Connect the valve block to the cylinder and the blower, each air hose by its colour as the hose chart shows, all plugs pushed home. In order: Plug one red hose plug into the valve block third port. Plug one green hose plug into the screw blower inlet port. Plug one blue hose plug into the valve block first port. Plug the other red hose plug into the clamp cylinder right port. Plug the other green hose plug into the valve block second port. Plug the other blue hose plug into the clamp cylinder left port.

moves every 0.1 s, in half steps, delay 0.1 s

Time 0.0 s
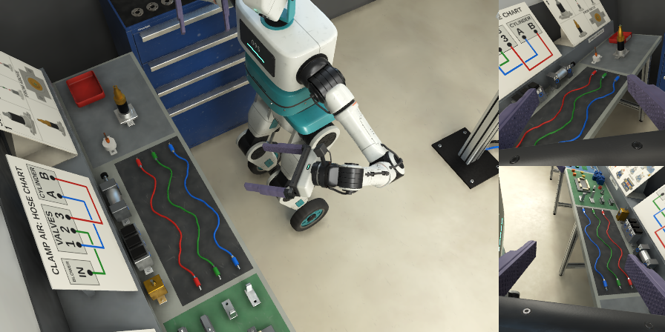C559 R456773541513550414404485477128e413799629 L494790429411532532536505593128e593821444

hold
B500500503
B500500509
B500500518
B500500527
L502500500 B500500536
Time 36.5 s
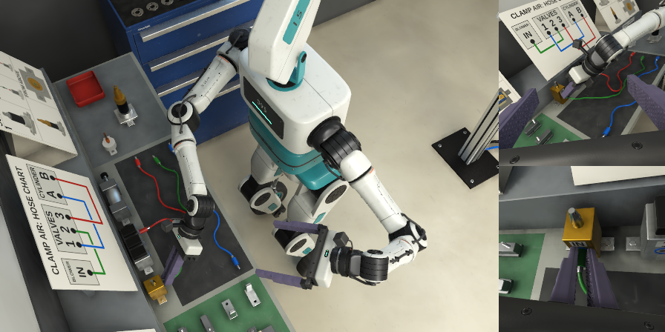C559 R427852368457572445455535582012e440800478 L500790369410532530534505594128e599821387

R500500500500500498513
R498500498
R496500498
hold
hold
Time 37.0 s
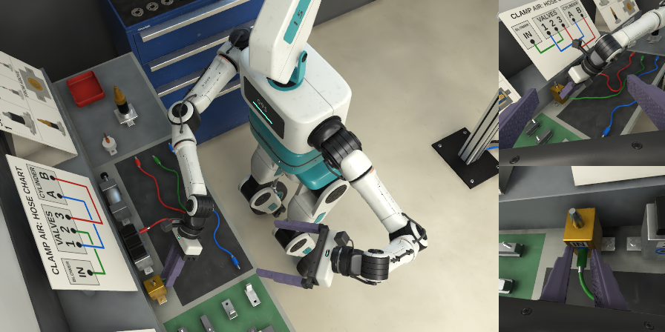C559 R427852368458572445455536582025e440800478 L501790369410532530533505594128e599821387

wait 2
R502486502500496502511
R509472505500490504500
R519462510501480506500
R528462515499472508500
R530474519499468508500
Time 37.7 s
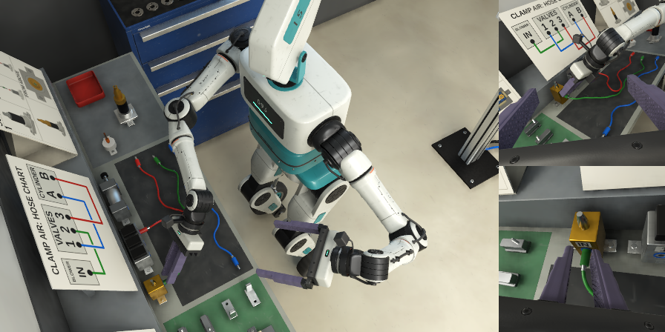C559 R430846369462571441445534576036e434797483 L501790369410532530533505594128e599821387

R531488520501466508500
R531498520501464508500e466494534
R533502522501464508500e470494532
R533502524501466508500e472496534
R533502522501466508500
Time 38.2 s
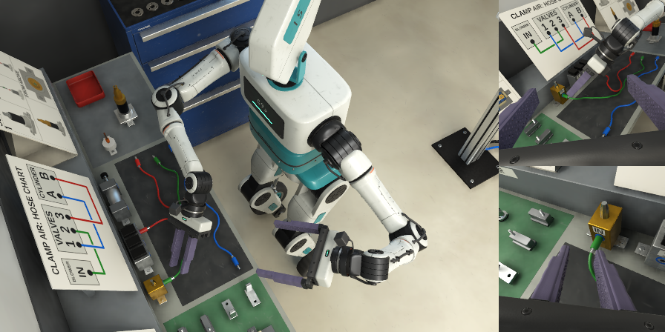C559 R439844375477568431420528554036e425796493 L501790369410532530533505594128e599821387

R533504522501466508500
R533504524499466508500
R533504524499466508500
R533506524499466508500
R533506524499466508500
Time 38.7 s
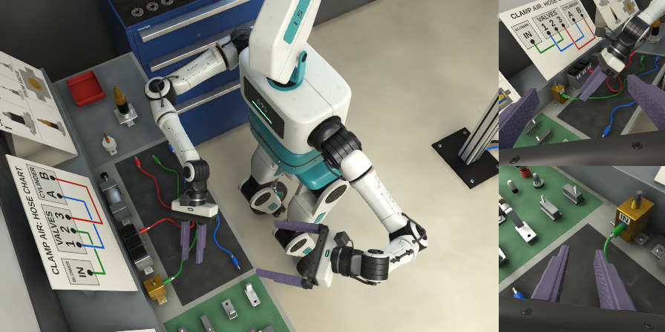C559 R448844382495567426405521525036e420796501 L501790369410532530533505594128e599821387

R533506526499466508500
R533506526499466508500
R533506526497464510500e488484520
R533506526497464510500
R534508528499466508500
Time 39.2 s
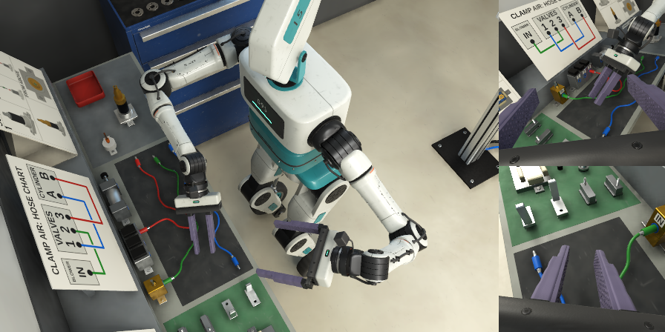C559 R458846389514566426401511491036e416793507 L501790369410532530533505594128e599821387

R536508528499466508500
R534508528497466508500
R534510528497468508500
R533508526497468508500
R524506519497476506500
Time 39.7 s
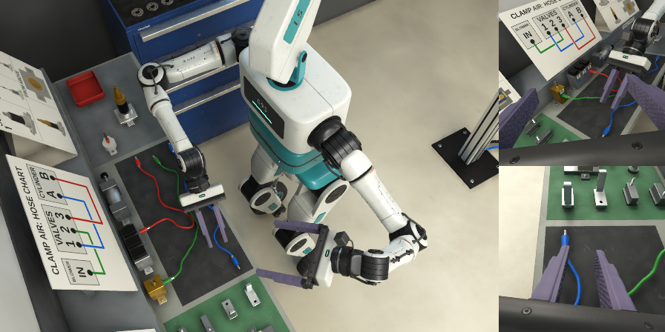C559 R467848397531566431408503461036e415792510 L501790369410532530533505594128e599821387

R514506514498486504500e500496500
R507504507500492502500
R502500502
hold
hold
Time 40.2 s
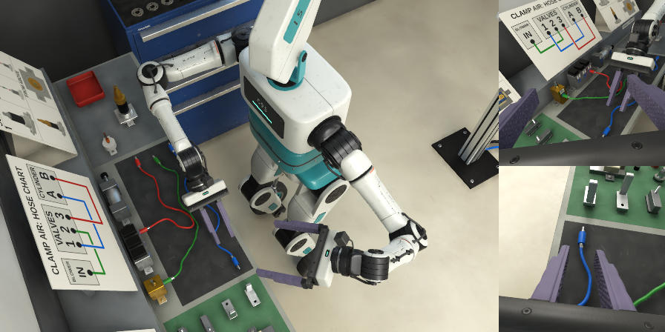C559 R470849399536566434412500452036e414791511 L501790369410532530533505594128e599821387

R505506491500500500496
R510514481
R520526467
R527534454
R527534454
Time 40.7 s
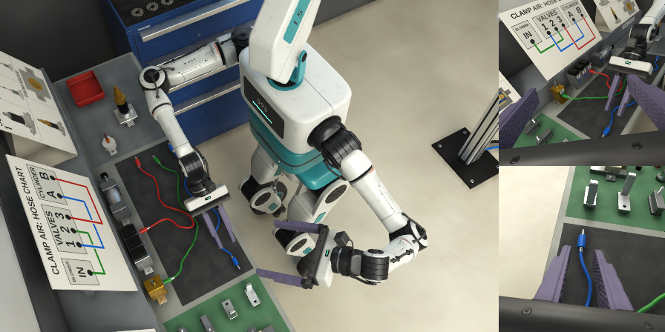C559 R473853394536566435413500451032e418795503 L501790369410533530533505594128e599821387

R522530463
R513526474
R506520483
R503510492
hold
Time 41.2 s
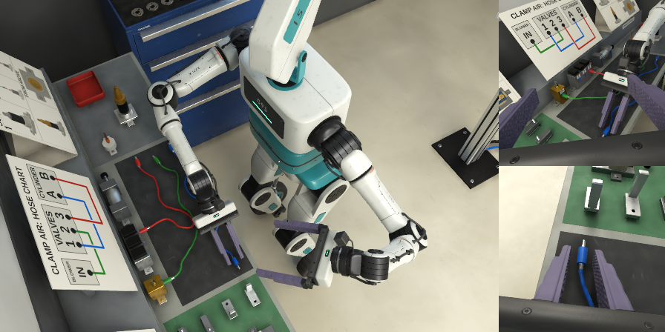C559 R477860386536566434413500452032e423800497 L501790369410533530533505594128e599821387

hold
R500500500500500500468
hold
hold
hold
hold
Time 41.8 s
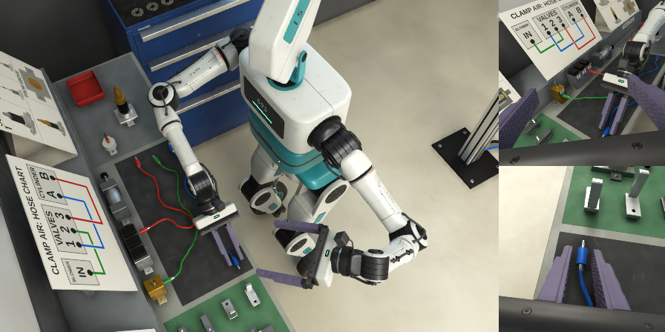C559 R478860386536566434412500452017e423800497 L501790369410532530533505594128e599821387

hold
hold
hold
R496486500500506498500
R490468499500512498500
R480446500500520496500
